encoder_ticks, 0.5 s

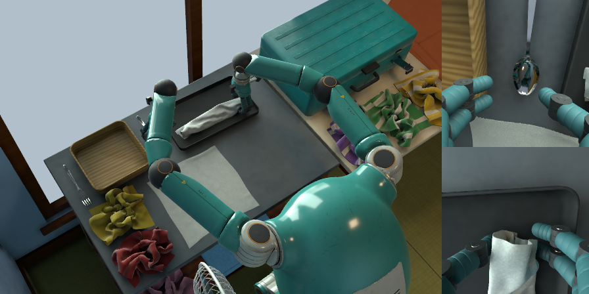R joints 113 37 -72 53 89 -91 -138, 653 -98 802, -3 0 -100, -100 1 3, 35, tips 0 -26 145, 12 26 146, -12 26 146. L joints 116 51 -77 60 -95 97 -53, 658 245 853, 0 21 -98, 4 -98 -21, 49, tips 0 34 146, 12 -32 146, -12 -33 147. Torso joints 351. Base. Camera -315 635 2466, 43 -29 -85, -53 -85 2
3331,2463,1228,2653,3057,1016,477,35,0,-26,145,12,26,146,-12,26,146,3371,2627,1167,2734,969,3157,1443,49,0,34,146,12,-32,146,-12,-33,147,351,0,0,2048

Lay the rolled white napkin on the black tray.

3333,2463,1229,2649,3060,1013,477,87,0,-57,145,12,56,147,-12,56,147,3350,2625,1164,2741,963,3136,1453,49,0,34,146,12,-33,146,-12,-33,146,351,0,0,2048
